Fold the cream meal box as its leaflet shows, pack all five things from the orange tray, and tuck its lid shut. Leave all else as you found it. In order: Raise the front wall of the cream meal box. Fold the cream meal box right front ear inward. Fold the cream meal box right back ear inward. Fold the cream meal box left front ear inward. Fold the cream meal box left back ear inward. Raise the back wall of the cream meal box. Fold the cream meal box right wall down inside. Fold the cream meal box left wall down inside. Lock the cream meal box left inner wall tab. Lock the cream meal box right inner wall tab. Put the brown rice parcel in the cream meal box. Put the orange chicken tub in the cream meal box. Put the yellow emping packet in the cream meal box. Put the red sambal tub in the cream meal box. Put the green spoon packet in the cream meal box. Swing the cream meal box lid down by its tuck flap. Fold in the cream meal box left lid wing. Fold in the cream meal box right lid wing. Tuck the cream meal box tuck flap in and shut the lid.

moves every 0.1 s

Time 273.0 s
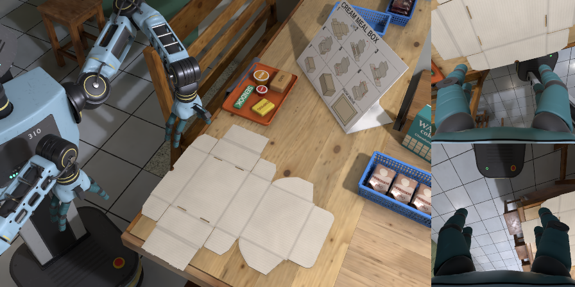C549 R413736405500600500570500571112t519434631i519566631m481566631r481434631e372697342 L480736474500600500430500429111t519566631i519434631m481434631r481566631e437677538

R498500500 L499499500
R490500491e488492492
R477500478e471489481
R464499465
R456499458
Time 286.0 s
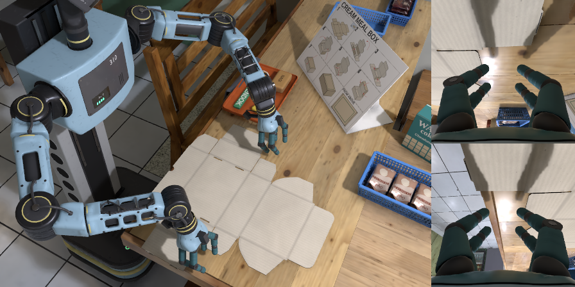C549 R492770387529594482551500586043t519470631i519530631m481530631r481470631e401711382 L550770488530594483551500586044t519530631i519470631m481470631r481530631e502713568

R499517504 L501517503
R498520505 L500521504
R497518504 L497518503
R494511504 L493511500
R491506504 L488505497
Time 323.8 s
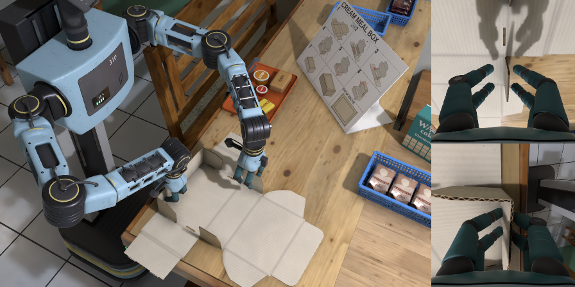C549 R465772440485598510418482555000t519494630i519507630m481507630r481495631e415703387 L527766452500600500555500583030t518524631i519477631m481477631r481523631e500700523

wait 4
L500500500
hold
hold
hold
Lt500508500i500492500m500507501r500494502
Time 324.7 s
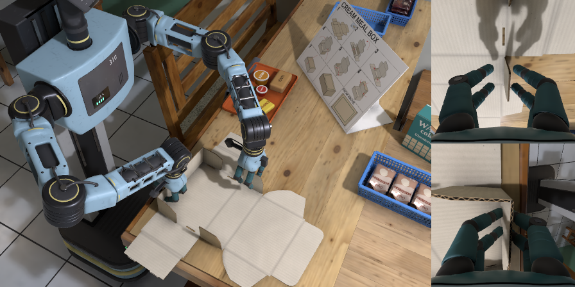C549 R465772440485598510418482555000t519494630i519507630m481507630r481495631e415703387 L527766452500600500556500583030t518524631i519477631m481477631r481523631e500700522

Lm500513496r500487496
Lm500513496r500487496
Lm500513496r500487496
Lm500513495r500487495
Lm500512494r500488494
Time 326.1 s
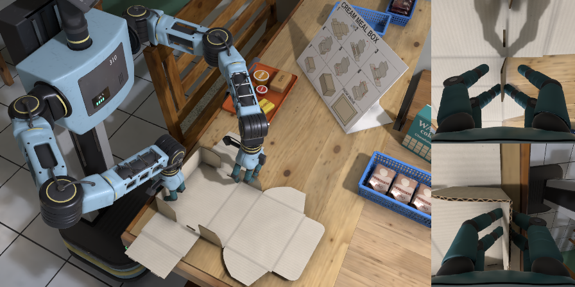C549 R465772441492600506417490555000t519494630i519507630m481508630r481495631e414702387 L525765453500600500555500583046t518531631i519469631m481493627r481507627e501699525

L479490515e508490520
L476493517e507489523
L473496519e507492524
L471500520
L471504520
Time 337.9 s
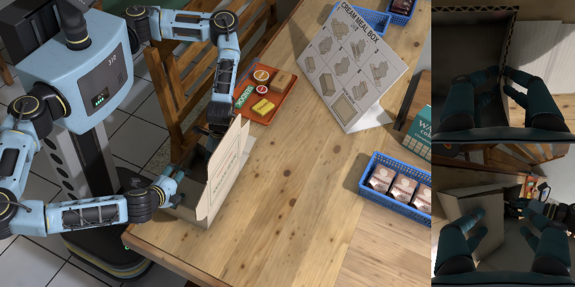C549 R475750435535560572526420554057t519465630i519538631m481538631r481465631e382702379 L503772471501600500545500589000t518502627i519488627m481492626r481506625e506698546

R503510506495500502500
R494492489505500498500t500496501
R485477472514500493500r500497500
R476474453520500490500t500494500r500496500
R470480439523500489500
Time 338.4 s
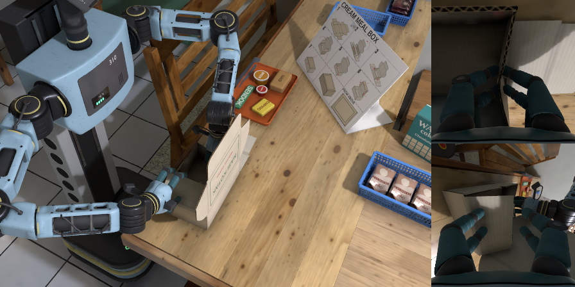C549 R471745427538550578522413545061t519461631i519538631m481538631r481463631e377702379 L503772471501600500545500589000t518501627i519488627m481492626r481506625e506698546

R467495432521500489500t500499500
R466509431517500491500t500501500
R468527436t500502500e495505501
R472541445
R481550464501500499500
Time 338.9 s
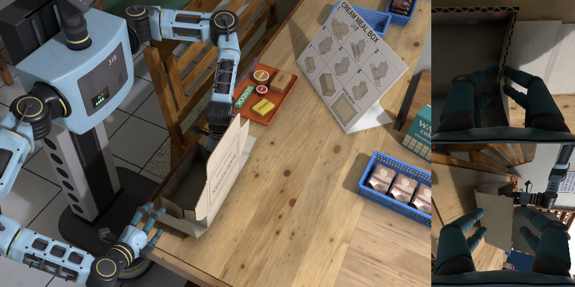C549 R459752402542532585514405528060t519462631i519538631m481538631r481462631e369705380 L503772471501600500545500589000t518501627i519488627m481492626r481506625e506698545

R490550482498500501500
R496539495497500501500
R499523500497500501500
hold
R500504501
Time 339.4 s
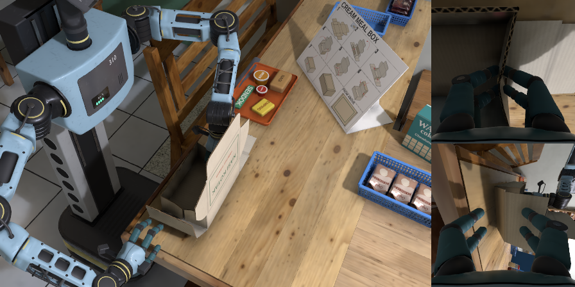C549 R458764399541534584515406530060t519462631i519538631m481538631r481462631e373708380 L503772471501600500545500589000t518501627i519488627m481492626r481506625e506698545

hold
hold
hold
R507502512499500501500e501505501
R514505523497500501500e504509501
R521507532496500502500
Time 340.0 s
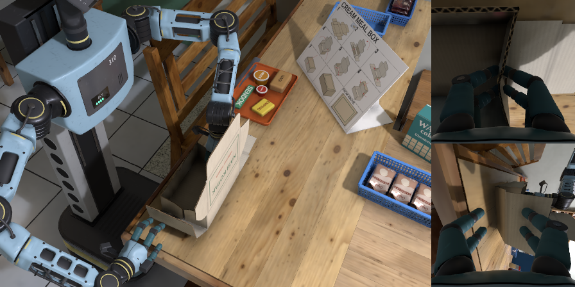C549 R459765402541535584515406532060t519462631i519538631m481538631r481462631e374710380 L503772471501600500545500589000t518501627i519488627m481492626r481506625e506698545

R522507534496500502500
R520500532
R516492528498500501500
R512483524
R510478522
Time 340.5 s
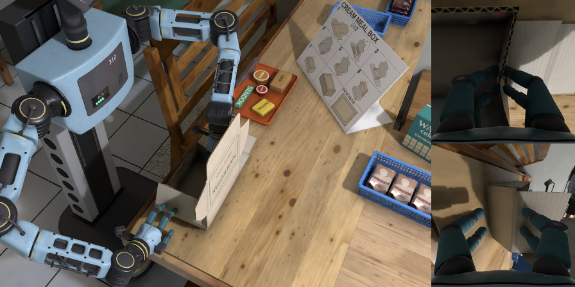C549 R467765413540539583517408535060t519462631i519538631m481538631r481462631e376711380 L503772471501600500545500589000t518501627i519488627m481492626r481506625e506698545

R509477521
R510479522i500501500
R511483523
R511487523498500500500
R509490521490500505500
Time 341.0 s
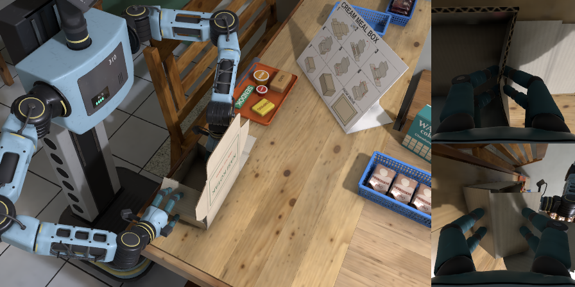C549 R471757421540540583517408536060t519462631i519538631m481538631r481462631e377709380 L503772471501600500545500589000t518501627i519488627m481492626r481506625e506698545

R508493519480500510500
R507496517471500514500r500501500e518480497
R507500516465500516500e526477497
R507503514462500518500e535475498
R507506513460500518500
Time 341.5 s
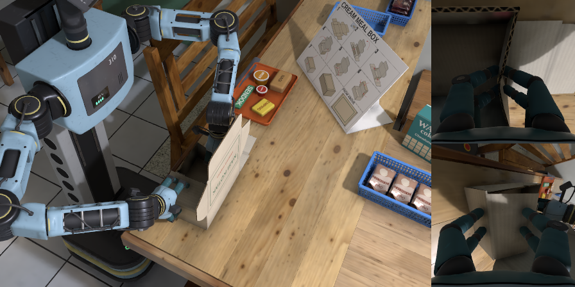C549 R473757428529572563531431565061t519461631i519538631m481538631r481461631e383703379 L503772471501600500545499589000t518502627i519488627m481492626r481506625e506698545

R507508511459501519500t500501500r500501501
R506510510459501519500t500501500r500501501
R505511508460501518500
R504510506464500516500r500501500
R503507504473500512500
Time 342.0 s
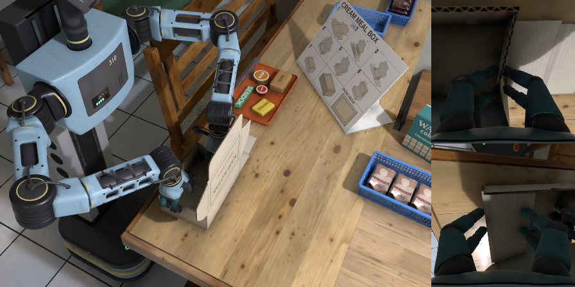C549 R475761431508598518543481588060t519462631i519538631m481538631r481462632e405694383 L503772471501600500545500589000t518501627i519488627m481492626r481506625e506698545

R502505502483500507500i500499500e529489513
hold
Rr500500499
hold
hold
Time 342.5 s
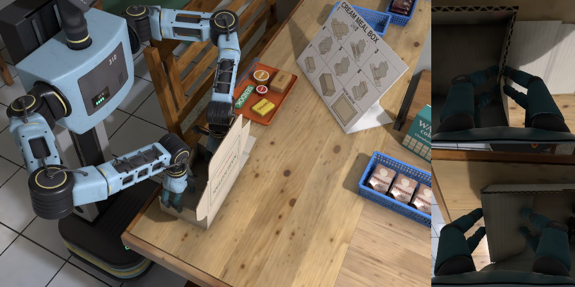C549 R475762431502600503543496590060t519462631i519538631m481538631r481462631e413691386 L503772471501600500545500589000t518501627i519488627m481492626r481506625e506698545

R503507497t500505500i500495500m500495500r500505500
R506514494
R505519493t500501500i500495500m500495500
R502520494t500499500i500495500m500495500r500499500
R500518495t500501500i500499500m500499500r500501500
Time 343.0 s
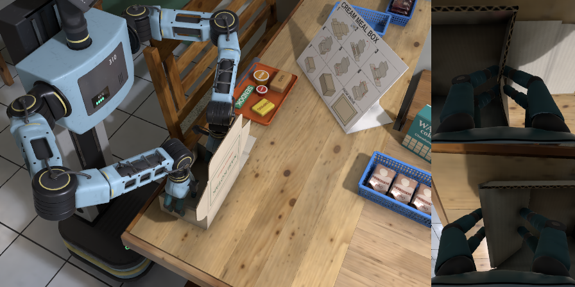C549 R476767429502600503543497590053t519465631i519534631m481534631r481465631e414694386 L503772471501600500545500589000t518501627i519488627m481492626r481506625e506698545

R498514495t500507499i500492499m500492499r500509499
R498511495
R497508496t500507499i500492499m500492499r500509499
R498505496t500506499i500492499m500492499r500508499
R497503496t500505500i500492499m500492499r500507499
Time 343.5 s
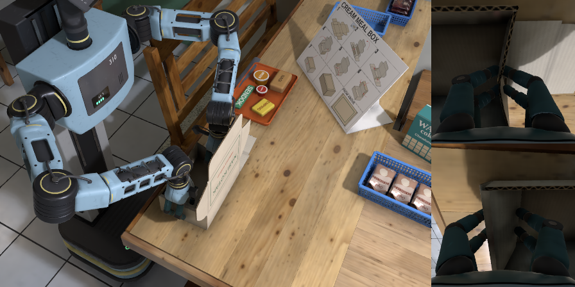C549 R476771427502600503543497590038t519473630i519527630m481527630r481474630e413696386 L503772472501600500545500589000t518501627i519488627m481492626r481506625e506698545

R498501495t500505500i500492499m500492499r500507499
R497500495t500505500i500491499m500491499r500507499
R498500496t500506499i500490498m500490498r500509498
R497501496t500506499i500489498m500489498r500510498
R498503496t500507499i500489497m500489497r500510498
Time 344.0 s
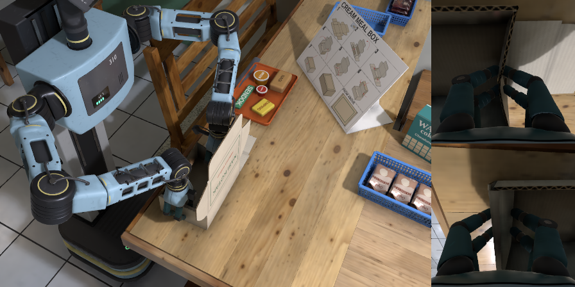C549 R475772426502600503543497590021t519481629i519518629m481518629r481482629e412696385 L503772471501600500545500589000t518501627i519488627m481492626r481506625e506698545

R498505496t500507499i500489497m500488497r500511497
R498507497t500507498i500489496m500488496r500512496
R498508498t500507498i500489496m500489496r500512496
Rt500507498i500489497m500489496r500512496
R499505499t500507498i500490497m500490496r500512496
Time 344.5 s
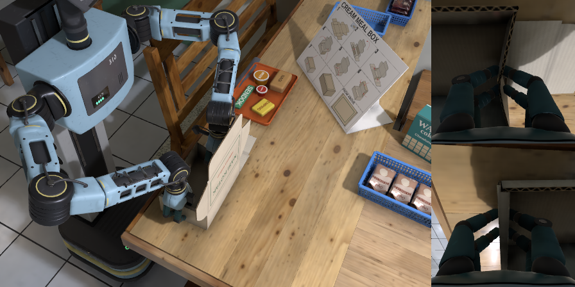C549 R475773424502600503543497590005t519489628i519510627m481510627r481489627e411696385 L503772471501600500545500589000t518501627i519488627m481492626r481506625e506698545

Rt500507498i500489496m500488496r500513496
Ri500488495m500487495r500514495
Rt500508497i500486494m500486494r500515494
Ri500485493m500484493r500516493
Rt500509496i500484492m500483492r500517492
Rt500510495i500483491m500482491r500518491
Ri500482490m500481490r500519490
Rt500511495i500481490m500480489r500520489
Rt500512495i500480490m500479489r500521489
Rt500512494i500479489m500478488r500522488
Rt500513494i500478488m500477487r500523487 Lt500501501i500510496m500509496r500491496
R499504500t500514493i500477487m500476486r500524486 L499500500i500503499m500503499r500497499
R499502500i500476486m500475485r500525486 L499495500t500501500i500499500m500499500r500501500
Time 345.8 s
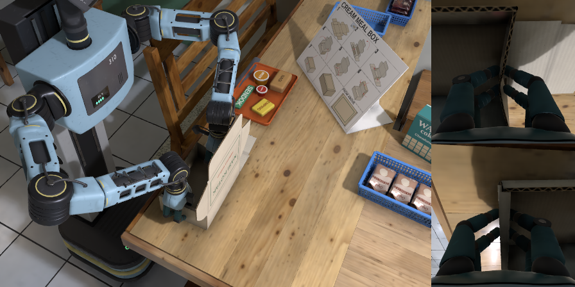C549 R474773424502600503543497590003t519490628i519509628m481509628r481490628e411697385 L503772472501600500545500589000t518504629i519488627m481492627r481507625e506698545

L499487500t500501499i500496500m500497500r500503500
L499476500t500503499i500494500m500495500r500505500
L499462500t500520502i500479503m500479503r500522504e499481502
Re502499501 L500454503499500501500t500528503i500474504m500472504r500531505
L506458521493500504500t500528502i500480503m500478503r500526504
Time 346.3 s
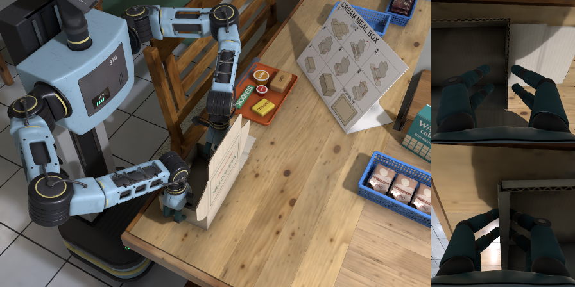C549 R474773424502600503543497590003t519490628i519509628m481509628r481490628e410697385 L503760472500600500545500589042t518525631i519467630m481471630r481529630e506693547

R499502500501499501500 L513469543486500508500t500517501i500491501m500487502r500513502
R501498500502500504500 L518482561478499511500
R502493499503500508500 L520491570474499513500t500503500r500501500
R505489498505500513500 L519501571471499515500i500499500r500501500
R506486497508500516500 L518509571470499515500m500499500
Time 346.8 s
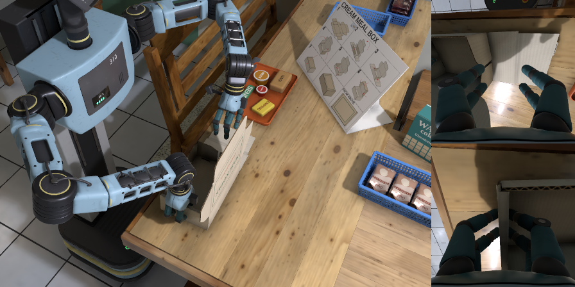C549 R475771423493600506543497590003t519490628i519509628m481509628r481490628e412696386 L510754494484594469542535584059t518538631i519462631m481463631r481538631e500695581

R508485497509500517500 L517517570470499515500
R508486497509500517500r500526485 L517523566471499514500
R507488497507500515500 L513534547476498512500
R506491498506500512500 L509542526482498508500
L504536509490499505500
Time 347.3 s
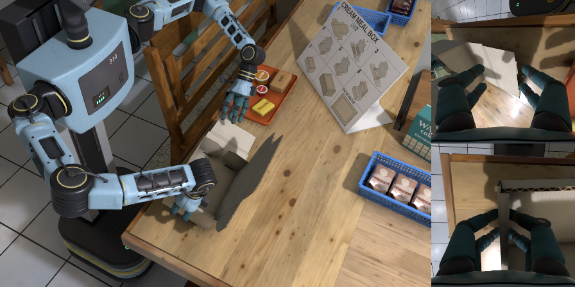C549 R478766423473595516544497590003t519490628i519509628m481509628r481490628e421697390 L515765513470574440532567567060t518538631i519462631m481462631r481538631e484701602

R501497499 L502523502
hold
L499503500
hold
hold
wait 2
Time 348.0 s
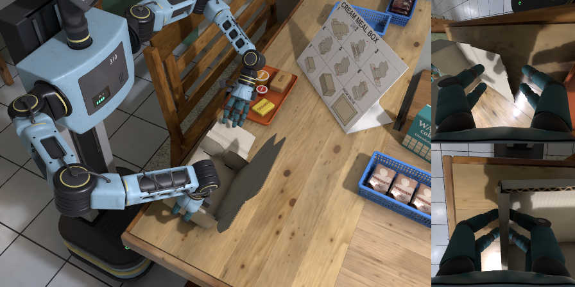C549 R478765422472594517544497590003t519490628i519509628m481509628r481490628e422697391 L515769513469572438531569565060t518538631i519462631m481462631r481538631e484703601

R499500499 L498499499
R498500498
hold
hold
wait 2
L492501490492499503500
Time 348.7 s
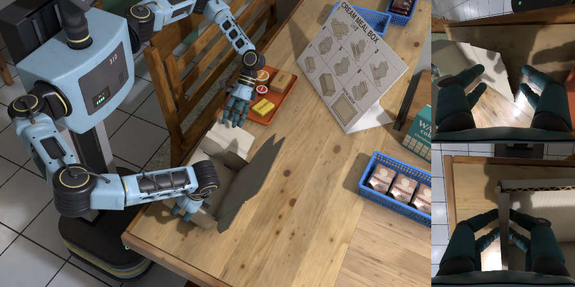C549 R478766422472594517544497590003t519490628i519509628m481510628r481490628e422697391 L515769513469572438531569565060t518538631i519462631m481462631r481538631e484703601

R498501500 L486501480487498506500
R496504501498500495500 L482501472487498506500
R493508503495500490500e487494492 L482500469
R490512504492500484500 L486500475e508503492
R488516504491500481500 L490500483e507500493
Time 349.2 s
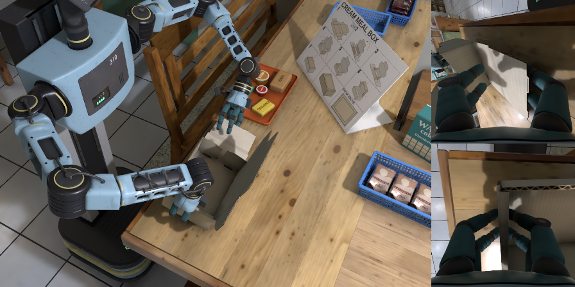C549 R477768423480597513544497590003t519490628i519509628m481510628r481490628e418696389 L510770503467562429526578557060t518538631i519462631m481462631r481538631e486705599

R489518504491500481500 L494499491
R490519504493500483500 L496499495
R493515503495500488500t500515492r500526483 L496496494503500498500
L495491490508500496500
L492480484518501492500
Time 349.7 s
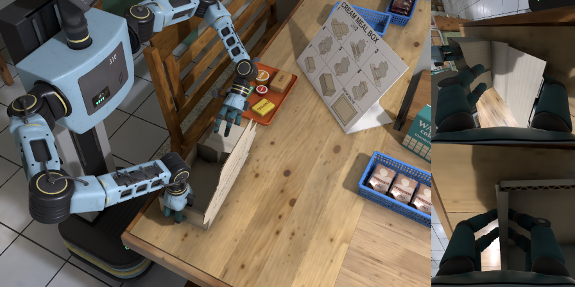C549 R475773423502600502543497590003t519490628i519509628m481509628r481490628e411695385 L508769500467564431527577558060t518538631i519462631m481462631r481538631e487704598

L489471478527501488500
L487467473534500484500
L487470471538500481500
L489479473539499479500t501499501e537470436
L492489477538499480500t501498501
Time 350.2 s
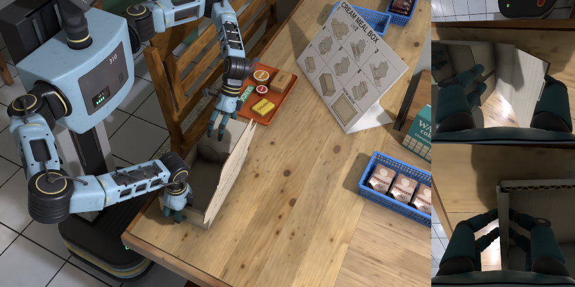C549 R475773424502600502543497590003t519490628i519509628m481509628r481490628e411695385 L503759492481592465539540583061t518539631i519462631m481462631r481539631e497697585

L494497481534499482500
L494499484526499486500r500499500
L493490484505500496500t500498500
L492478482483500507500
L490471481465500516500
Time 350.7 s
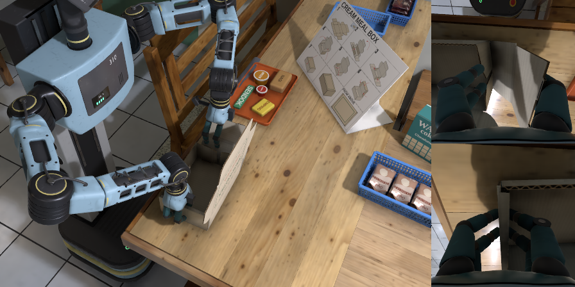C549 R475773424502600503543497590003t519490628i519509628m481509628r481491628e411695385 L501756486494599488542514590061t519539631i519462631m481462631r481539631e504691568

L489469480456500521500e482520553
L489472478452500522500t499498500
L490475476452499521500
L489483473458499519500t499498499
L489491470465498515500
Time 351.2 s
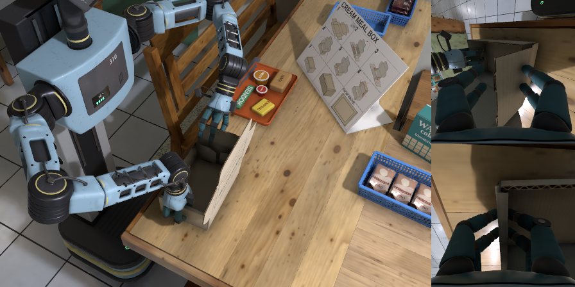C549 R475773423502600502543497590003t519490628i519509628m481509628r481491628e410695385 L496746476469571437530571564059t518538631i519462631m481462631r481539631e497700585

R498505501 L488502469477498510500
L488511470
L487519473500499500500t501500500e512505475
R498505501 L488523477508500496500t501501501r500496501e514496472
L492518486509500496500e511491477
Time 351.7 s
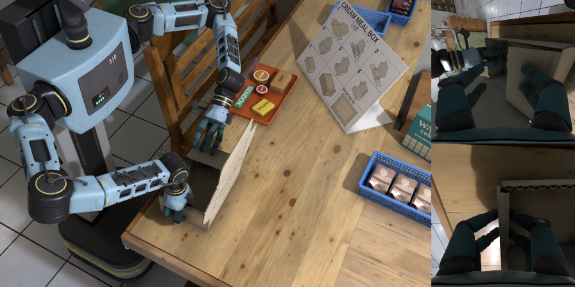C549 R475773423502600502543497590003t519490628i519509628m481509628r481490628e411695385 L491749465466558426524581553058t519536631i519462631m481462631r481536631e500705580

L497508496505500497500t500502500r500501501e505495489
L505490512495500502500t500503500e493502515
L513476529486500507500r500503500e481509536
L522473548479500510500t500504500e469512552
L529479562477500510500r500503500e462510556
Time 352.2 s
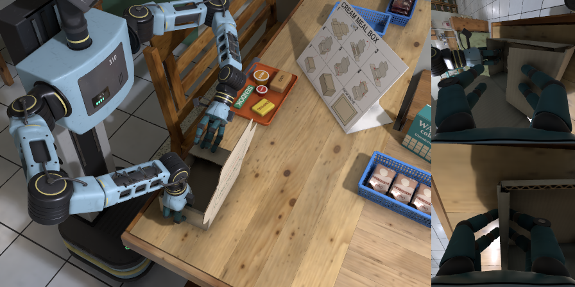C549 R475773423502600503543497590003t519490628i519509628m481509628r481490628e411695385 L494746470464553423522585548059t519537631i519462631m481462631r481536631e496705586

L532494569479500509500t500503500r500503500e463506548
L533510570483500507500r500503500
L530527565488500505500t499500500
L526541556t500498500r500501500
L517549538498500500500r500499500
